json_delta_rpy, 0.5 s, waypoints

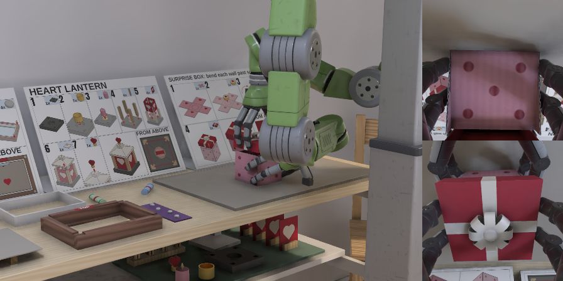R 431 -31 122, 0 0 -100, 0 100 0, 95, tips 18 -58 148, 18 53 147, -18 53 147, -18 -56 146. L 403 -34 42, 85 1 -53, -1 100 0, 87, tips 19 53 147, 18 -50 147, -18 -49 147, -18 53 147. Base. Camera -917 1236 504, 76 -62 -20, -63 -78 0

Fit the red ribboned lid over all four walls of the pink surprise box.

{"right": {"position": {"x": 1.8, "y": -0.2, "z": -4.9}, "rotation": {"roll": 0.1, "pitch": 0.0, "yaw": 0.0}, "grip": 0.63, "thumb": {"thumb_x": 0.0, "thumb_y": 0.9, "thumb_z": -0.5}, "index": {"index_x": 0.0, "index_y": -7.2, "index_z": 0.4}, "middle": {"middle_x": 0.0, "middle_y": -7.3, "middle_z": 0.5}, "ring": {"ring_x": 0.0, "ring_y": 11.1, "ring_z": 0.9}}, "left": {"position": {"x": 0.1, "y": 0.0, "z": 0.0}, "grip": 0.57, "thumb": {"thumb_x": 0.0, "thumb_y": -6.5, "thumb_z": 0.2}, "index": {"index_x": 0.0, "index_y": 12.4, "index_z": 0.0}, "middle": {"middle_x": 0.0, "middle_y": 13.8, "middle_z": -0.1}, "ring": {"ring_x": 0.0, "ring_y": -16.9, "ring_z": 0.0}}, "base": {"forward": -0.1, "left": -0.1, "turn_left": 0.0}}
